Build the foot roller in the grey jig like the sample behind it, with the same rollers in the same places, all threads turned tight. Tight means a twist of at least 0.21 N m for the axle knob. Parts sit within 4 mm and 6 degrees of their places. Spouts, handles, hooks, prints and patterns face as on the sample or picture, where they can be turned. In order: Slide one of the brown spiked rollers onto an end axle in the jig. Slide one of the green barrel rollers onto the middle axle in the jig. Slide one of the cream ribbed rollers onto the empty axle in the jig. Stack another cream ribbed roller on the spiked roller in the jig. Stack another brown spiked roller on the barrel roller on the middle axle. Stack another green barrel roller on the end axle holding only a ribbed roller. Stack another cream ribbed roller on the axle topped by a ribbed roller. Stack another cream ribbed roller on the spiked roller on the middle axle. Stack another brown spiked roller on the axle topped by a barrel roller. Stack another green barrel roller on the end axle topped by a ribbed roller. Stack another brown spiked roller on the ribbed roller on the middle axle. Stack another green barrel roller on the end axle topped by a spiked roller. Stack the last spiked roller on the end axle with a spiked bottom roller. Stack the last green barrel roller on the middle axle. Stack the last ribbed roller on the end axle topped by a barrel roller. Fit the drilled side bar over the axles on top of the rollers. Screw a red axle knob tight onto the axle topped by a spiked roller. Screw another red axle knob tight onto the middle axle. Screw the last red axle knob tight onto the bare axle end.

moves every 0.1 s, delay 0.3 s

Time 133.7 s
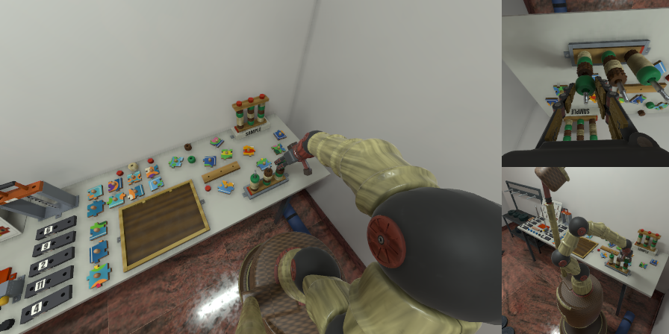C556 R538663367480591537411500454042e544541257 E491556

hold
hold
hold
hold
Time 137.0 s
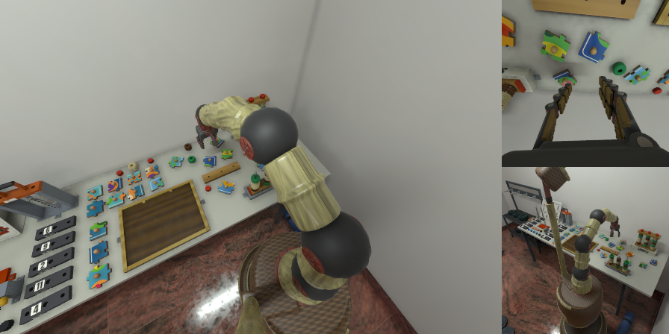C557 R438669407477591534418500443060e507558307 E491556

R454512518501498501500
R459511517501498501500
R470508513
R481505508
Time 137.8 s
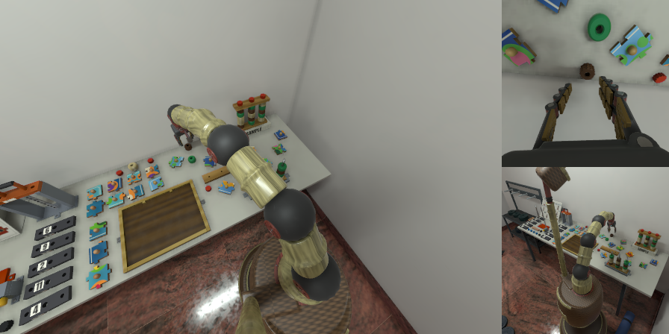C557 R403679421476591534420501440060e486582321 E491556

hold
hold
hold
hold
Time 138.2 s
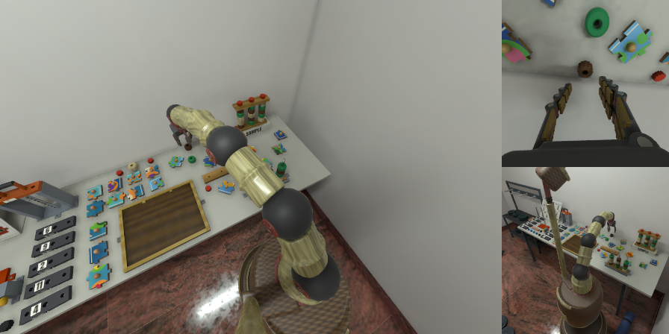C557 R402679422475591534421500439060e485583322 E491556

R502497499
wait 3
R501508499
R501518499
R501528500
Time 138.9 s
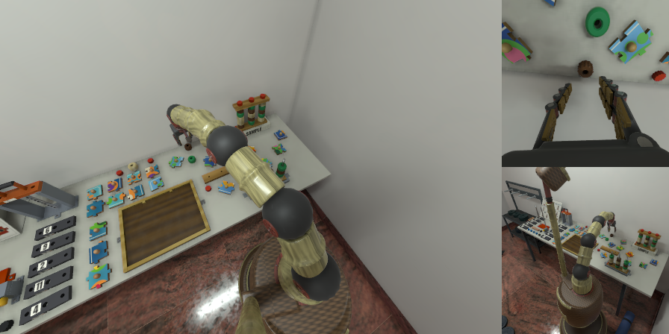C557 R402679422474591534421500439060e485583322 E491556

R500528501
R501524499
R501514499501500501474
R501506498
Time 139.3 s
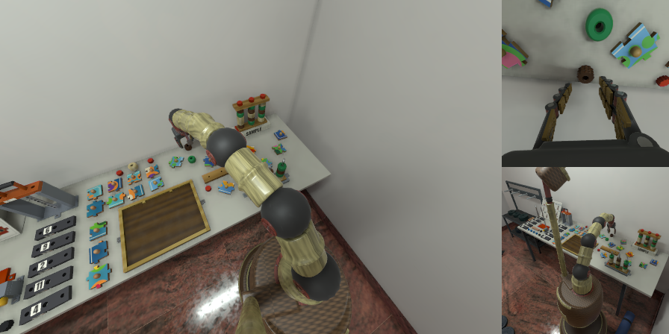C557 R402686422475591533421500439060e484587324 E491556

R502504498
hold
hold
Re497513503
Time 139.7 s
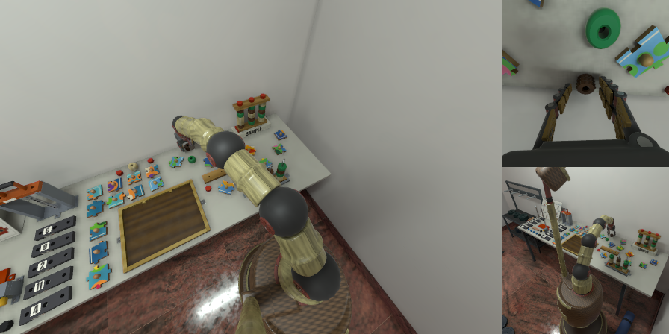C557 R402694422474590534421500439060e483590325 E491556

hold
hold
hold
R501484499
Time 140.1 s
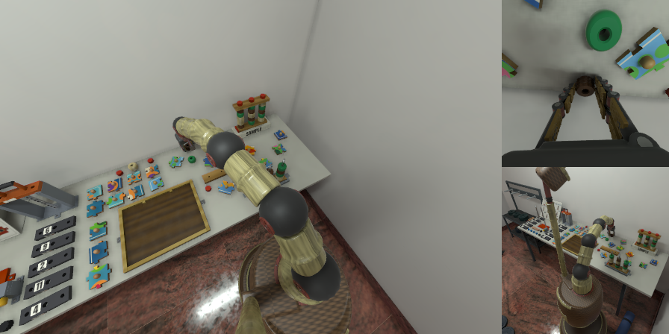C557 R402695422474590534421500439043e483591325 E491556

R503470498
R511457493
R521455486
R530460479499502500500
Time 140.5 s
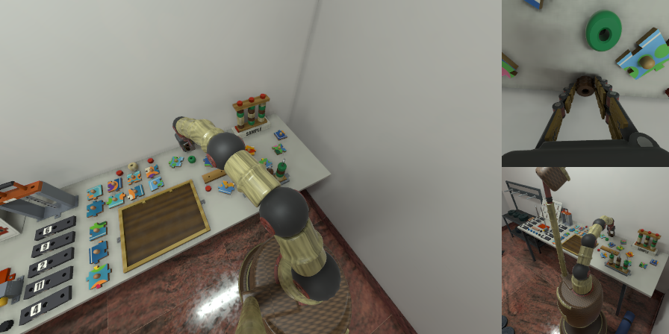C557 R402694422474590534421500439042e483590324 E491556

R537468473499503499500
R542477470499503499500
R543478470
R543478470499502499500
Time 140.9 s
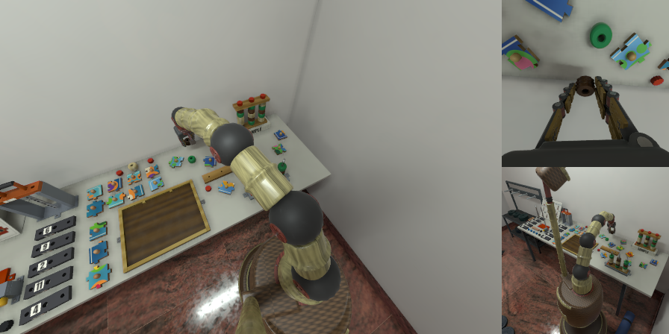C557 R409677417474590535420500440042e490576318 E491556

R543478470499502499500
R543479470499502499500
R543479470499502499500
R543478470499502500500
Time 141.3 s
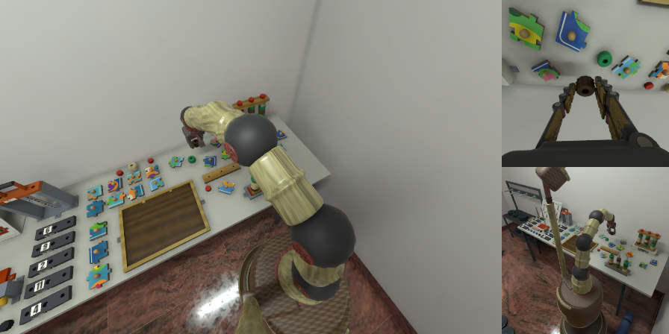C557 R426668405475590535418500443042e502560306 E491556

R543479469499503500500
R543479470
R543479470500502499500
R543478470499502499500
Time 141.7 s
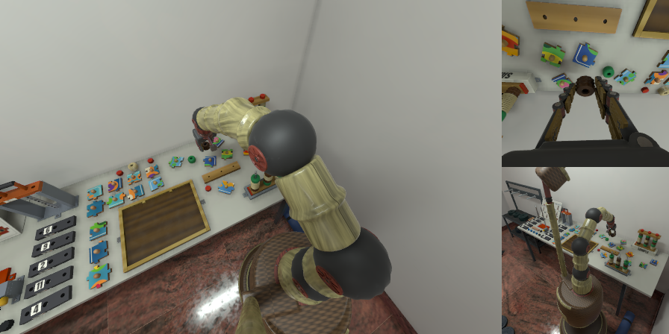C557 R443660393476590536417500445042e515549294 E491556

R543478469499503499500
R544480469499503499500
R544482469499503499500
R544484469
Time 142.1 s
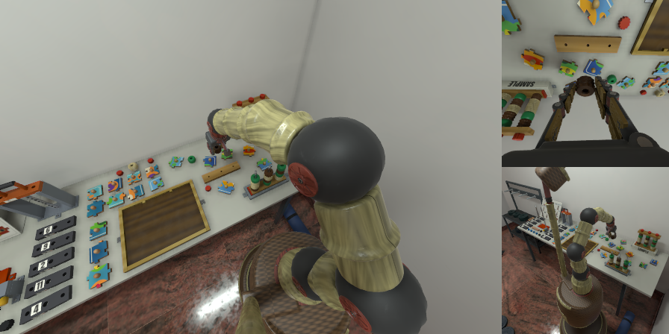C556 R460652381477590537415500447042e528541279 E491556

R545487469499502499500
R546491468500502499500
R546493468500502499500
R544496470499502499500
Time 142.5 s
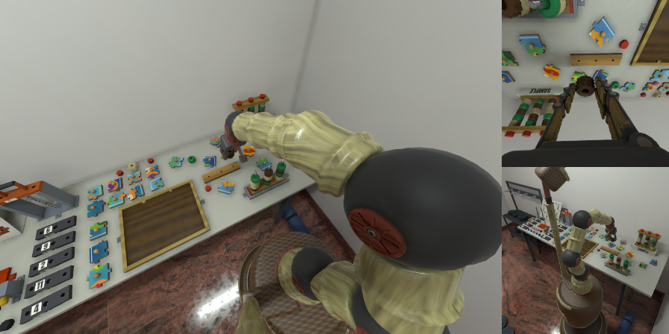C556 R478645369478590537413500450042e539536262 E491556

R539498473499502499500
R529500480
R520500487
R512500493499501500500
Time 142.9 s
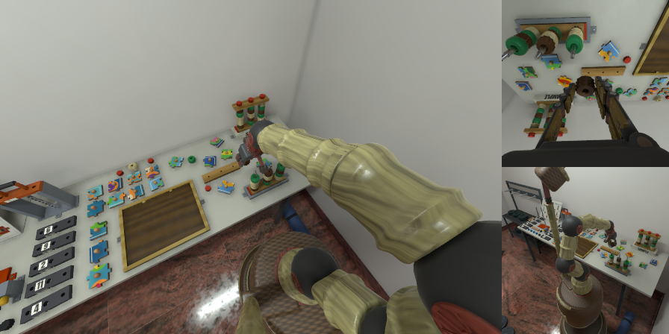C556 R495642357479590538412500452042e548536244 E491556

R507499496
hold
hold
hold
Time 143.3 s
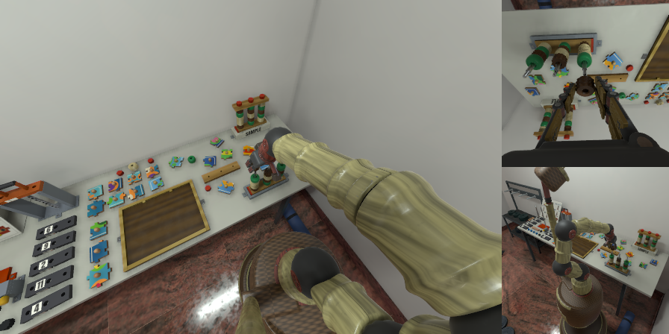C556 R504643351480590538411500454042e551537236 E491556

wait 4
R501499499
hold
hold
hold
R500507499
R500515499
R500519499
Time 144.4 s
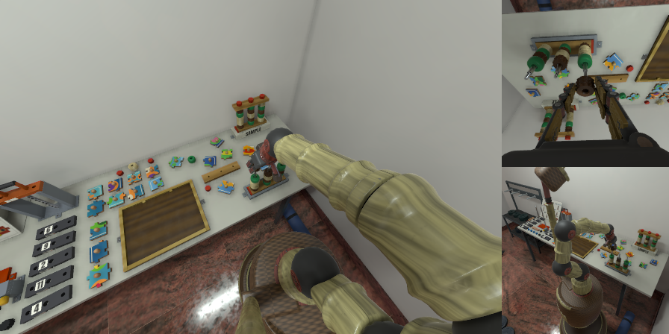C556 R505643350480591538411500454042e551537235 E491556

R501517499
R502517498
R502517499
R501519499
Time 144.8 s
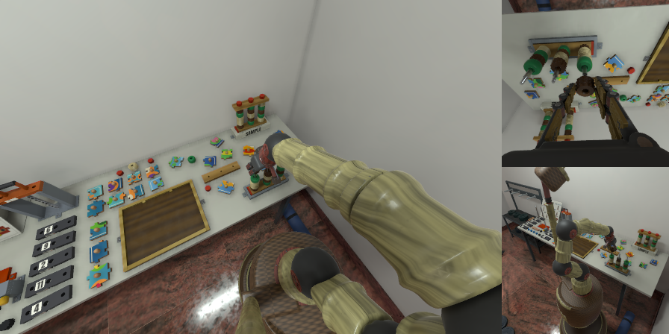C556 R505648350480591538411500454042e550537238 E491556

R501519499500500500518
R501514499
R501508499
R501502499
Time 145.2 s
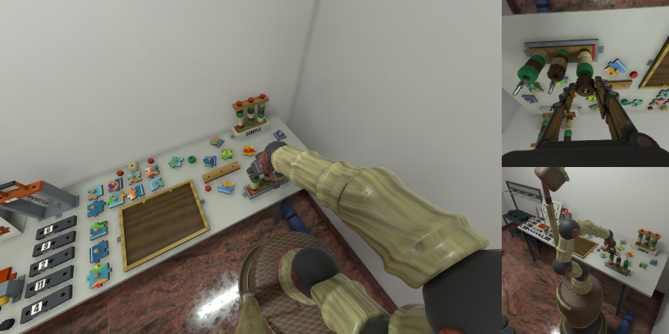C556 R505656350480591537411500454042e549538242 E491556

hold
hold
hold
hold
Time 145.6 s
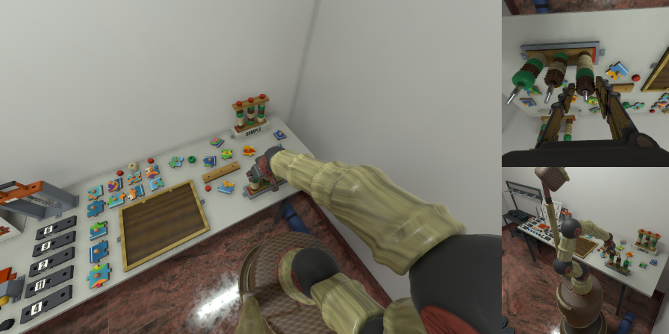C556 R505661350480591538411500454049e548538244 E491556

hold
R501486499
R499473500
R489465506
R478469512500499500500
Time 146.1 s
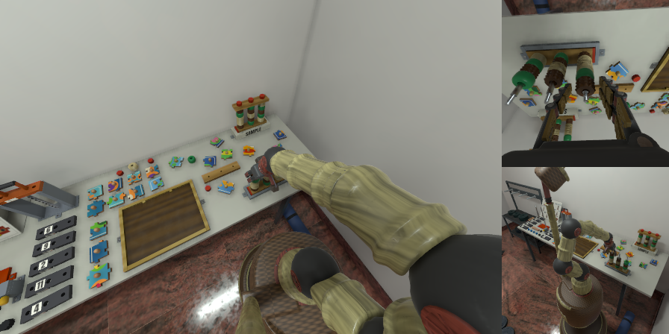C556 R505661350480591538411500454060e548538244 E491556

R466486519500498500500
R459504522500497500500
R455515523500497500500
R454516523501497501500
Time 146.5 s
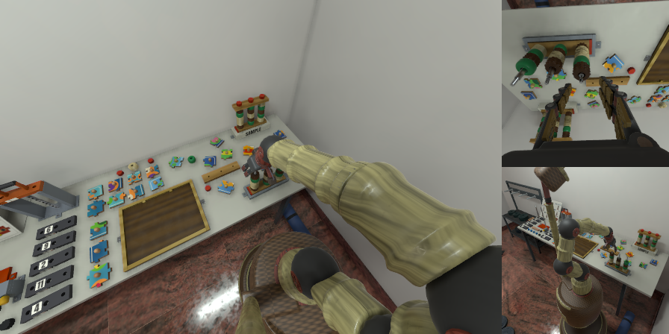C556 R500649353480590538411500454060e549537243 E491556

R455515522501497501500
R456515522501497501500
R455515522501497501500
R455516522500497501500
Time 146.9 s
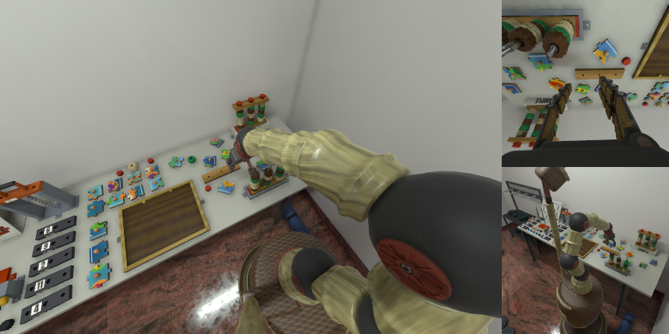C556 R482654362480591537413500451060e541536259 E491556

R455516523500497501500
R456516523
R456516523501497501500
R455515522501497502500
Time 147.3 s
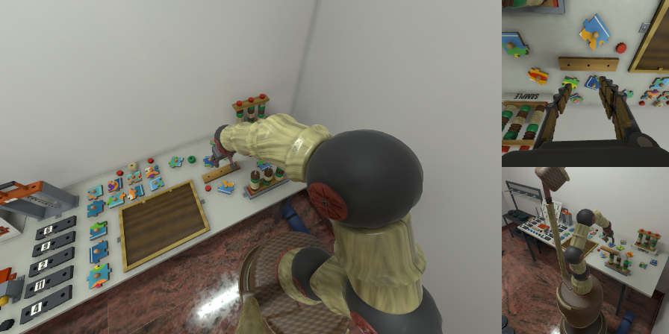C556 R463660371479591536415501447060e529540275 E491556

R455516523501497502500
R456516523501497501500
R456515523501497501500
R456515523501497501500
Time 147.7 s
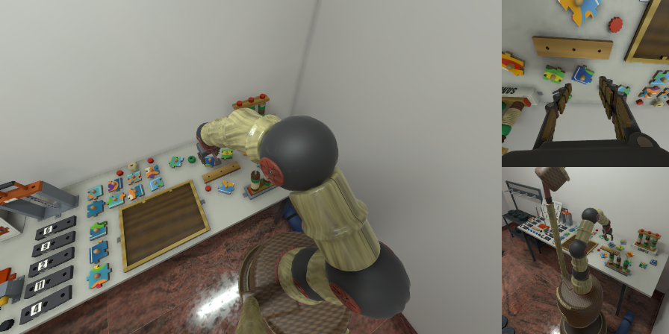C556 R444667381477591535417500444060e516547289 E491556

R459514521
R464512518501498501500
R474508514
R484504509
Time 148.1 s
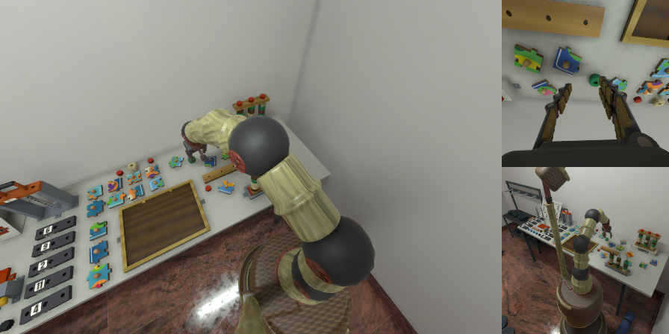C557 R425675391476591534419501441060e502557300 E491556

R492501504500499501500
R496499502
hold
Re501511500
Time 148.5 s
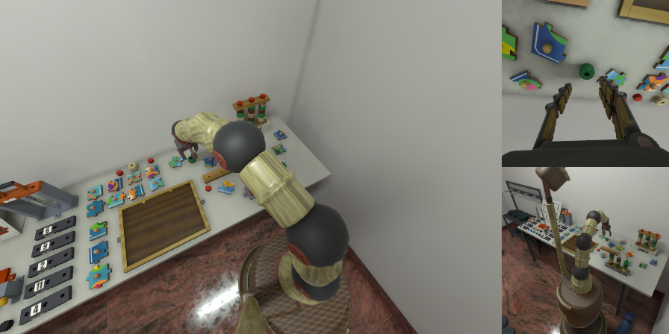C557 R414679396475591534420501440060e494565306 E491556

Re501510499
hold
hold
R501508499
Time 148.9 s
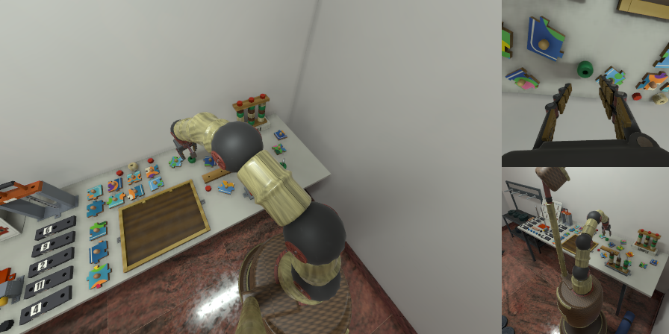C557 R412680397475591533421500439060e494567307 E491556

R500519499
R500528499
R500529500
R501523499
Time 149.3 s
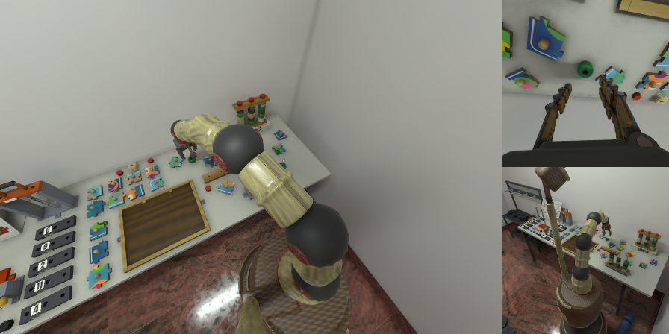C557 R412680398474591534421500439060e494568307 E491556

R501514499501500501474
R501506499
R502504499
hold
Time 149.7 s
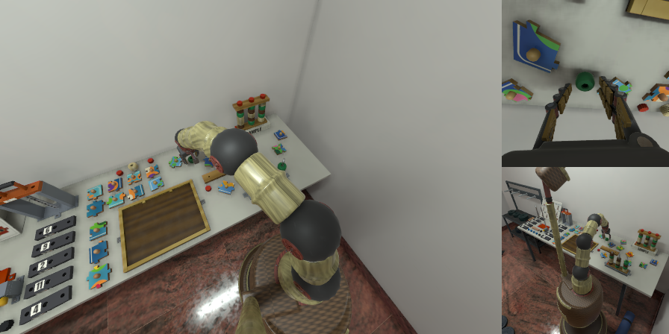C557 R412693397475591533421500439060e491574310 E491556

hold
R501498499
hold
hold
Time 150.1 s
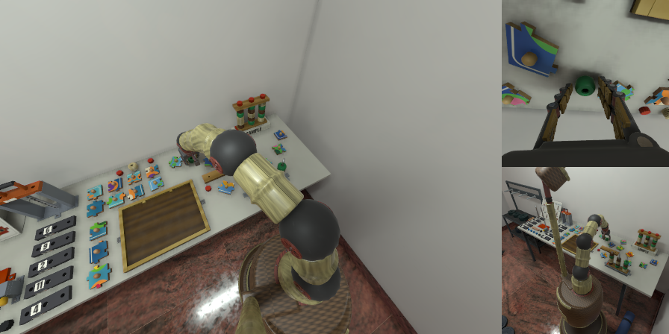C557 R412695398474590534421500439053e490575310 E491556

hold
R502485499
R504470498500500500490
R512456496
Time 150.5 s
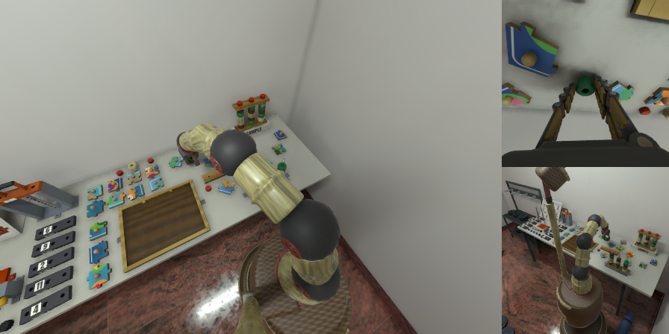C557 R412695398474590534421500439042e490575310 E491556

R523455491
R534460487500501500500
R543468484499502500500
R548474483499503499500
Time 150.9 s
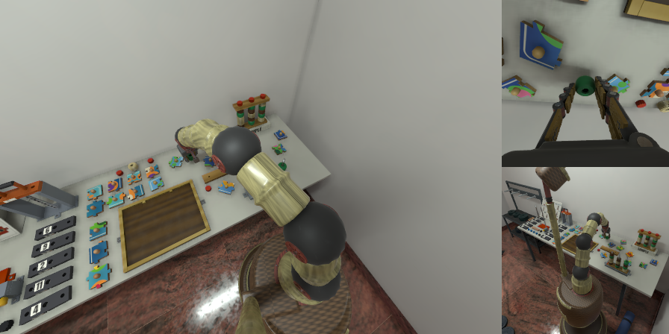C557 R414686397474590534421500439042e494569307 E491556

R549476483499503499500
R549477482500503499500
R549477482500503499500
R549477482
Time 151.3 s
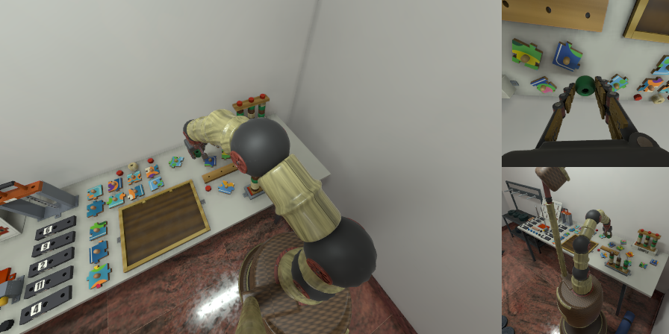C557 R430672391474590535419500441042e506556298 E491556

R549477482499502499500
R550477482499503499500
R550477482499503500500
R550477482499503500500
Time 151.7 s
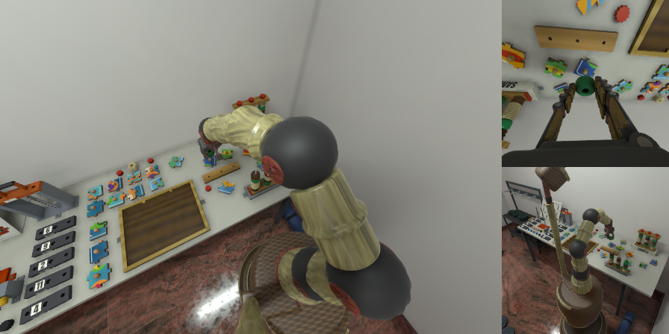C556 R449663384476590536417500444042e520546287 E491556

R550477482
R550477482500503499500
R550479482500503499500
R551481481499503499500
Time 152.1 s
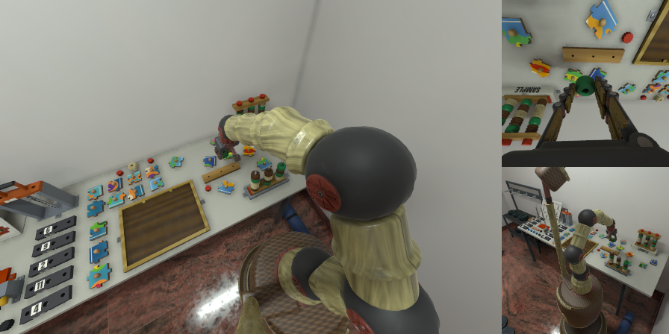C556 R469654377476590536416499446042e532540274 E491556

R552484481499503499500
R553488481499503499500
R553492481
R550495482500502499500
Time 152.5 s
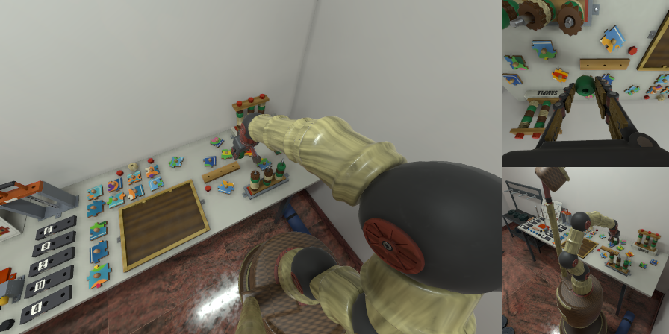C556 R489646370477590537414499449042e542536259 E491556

R546497484500502499500
R535499487499502499500
R524500491
R514500496500501499500
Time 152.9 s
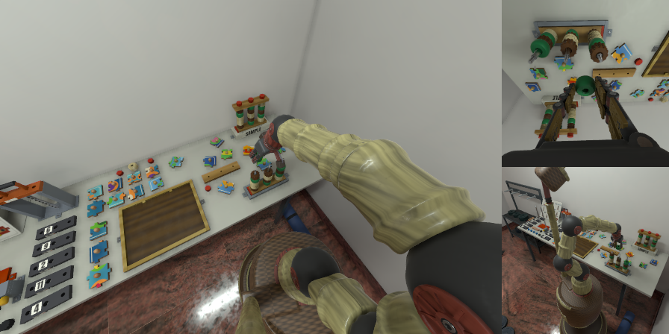C556 R510643362478590538412499452042e546536244 E491556

R508500498
hold
hold
hold
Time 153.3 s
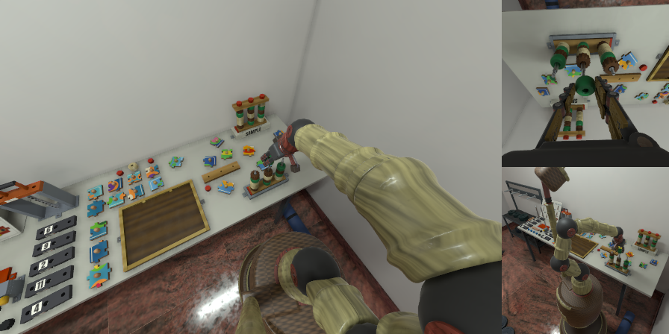C556 R521643359480590538412500453042e546537239 E491556

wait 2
R501506500
R501514500
R501518500
R502517499
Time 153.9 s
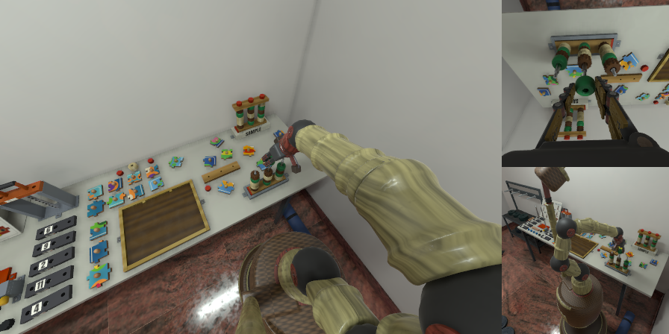C556 R521643359480590538412500453042e546537238 E491556

R502517499
R501517499
R501519499
R501519500500501500518
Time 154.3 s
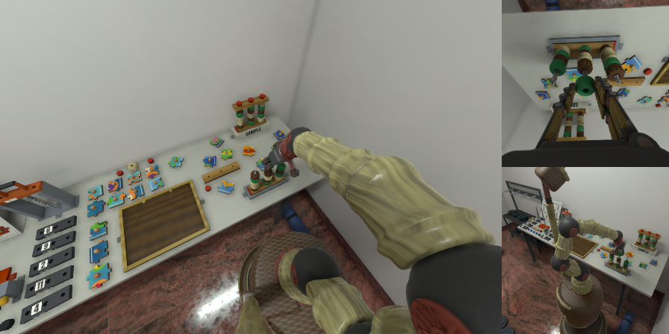C556 R521651359480590538412500453042e545538242 E491556

R501514500
R501507500
R501502499
hold
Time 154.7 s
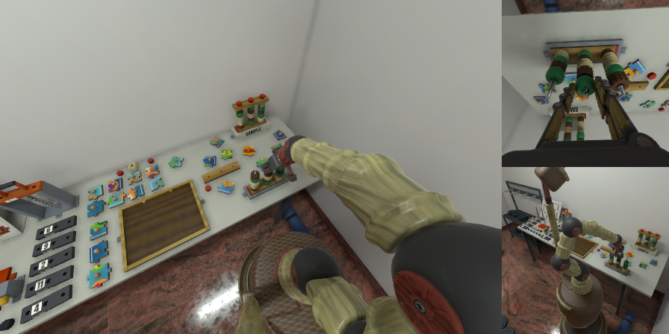C556 R521659359480591537411500454042e545539247 E491556

hold
hold
hold
hold
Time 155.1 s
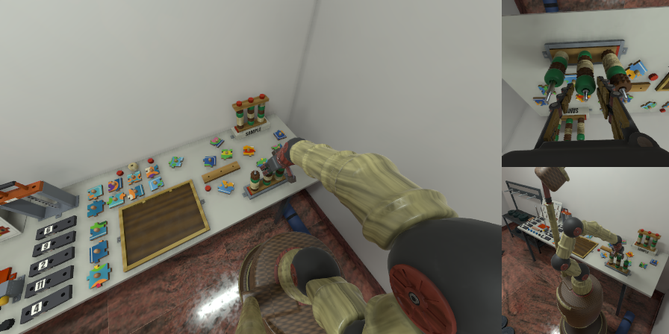C556 R521661359480591538411500454055e545539248 E491556

R501489499
R501478499
R501466499
R501461500
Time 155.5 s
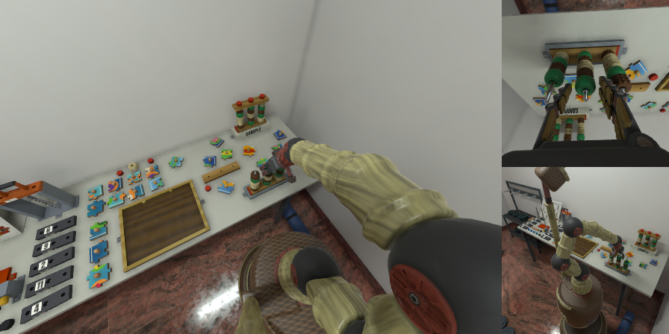C556 R521661359480591538411500454060e545539248 E491556

R501461500
R501465500
R501474500
R501482500
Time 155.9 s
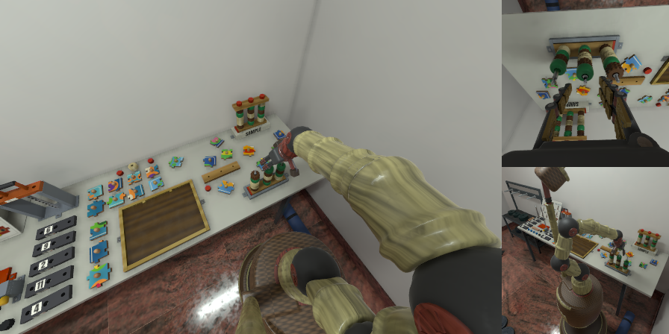C556 R521647359480590538411500454060e545537241 E491556

R501491500
hold
hold
hold
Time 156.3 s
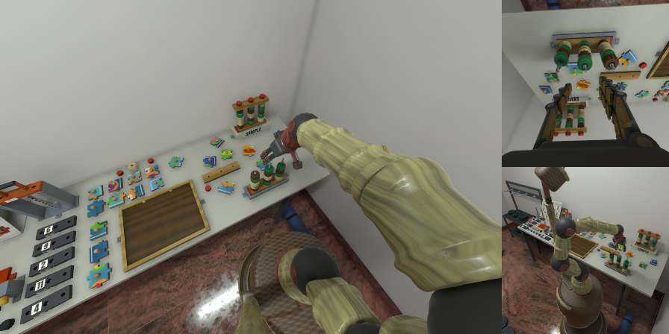C556 R521637359480590538411500454060e546536237 E491556

B499504500
B498510500
B498518500
B497526500
B495533500
